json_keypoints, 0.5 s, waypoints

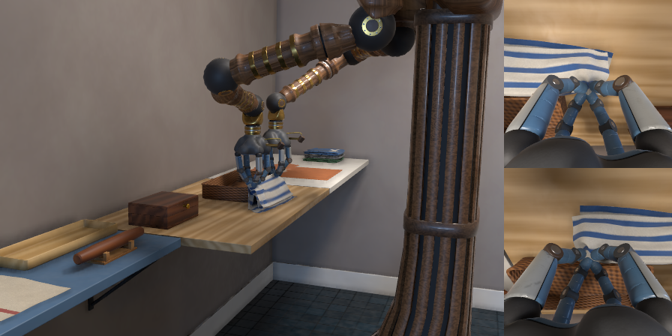R 560 -366 96, 0 0 -100, 71 70 0, 13, tips 0 -18 177, 19 2 174, 1 14 176, -2 1 177. L 563 -117 96, 0 1 -100, -70 71 1, 9, tips 0 18 176, 15 1 171, 3 -12 176, -5 -1 177. Base. Camera -209 1913 494, 35 -92 -16, -93 -36 1
{"right": {"points": [559.6, -366.4, 216.0, 548.0, -377.3, 96.0, 571.3, -354.4, 96.1], "thumb": [0.0, -18.4, 176.5], "index": [19.0, 1.7, 174.3], "middle": [1.4, 13.8, 176.1], "ring": [-1.5, 1.5, 177.0]}, "left": {"points": [563.5, -117.9, 215.8, 552.6, -106.4, 95.9, 573.3, -127.4, 95.6], "thumb": [0.0, 17.5, 175.6], "index": [15.1, 0.9, 171.0], "middle": [3.0, -11.6, 176.1], "ring": [-4.8, -1.2, 176.7]}, "base": [0.0, 0.0, 0.000]}

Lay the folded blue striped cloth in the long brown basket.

{"right": {"points": [586.1, -521.2, 215.5, 579.1, -528.3, 95.5, 593.4, -514.3, 95.5], "thumb": [0.0, 5.3, 160.9], "index": [-9.5, -0.3, 154.4], "middle": [-0.3, -20.6, 149.6], "ring": [33.3, 0.3, 145.2]}, "left": {"points": [590.2, -271.5, 214.6, 583.4, -264.2, 94.6, 597.4, -278.4, 94.6], "thumb": [0.0, -3.7, 161.5], "index": [-6.5, 0.0, 156.2], "middle": [-0.4, 22.6, 149.8], "ring": [30.3, 0.0, 146.2]}, "base": [0.0, -0.1, 0.000]}
